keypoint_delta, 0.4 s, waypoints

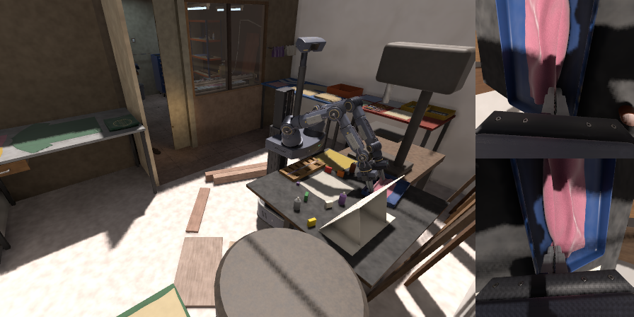R 837 932 1191, 33 88 -35, 59 -48 -64, 2. L 965 928 1308, 32 87 -36, -59 48 64, 2. Base. Camera 1759, 0 51 86, 100 0 0

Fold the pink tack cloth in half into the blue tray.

R511456489503497497497501503 L510458490504499499499503504 B500500500
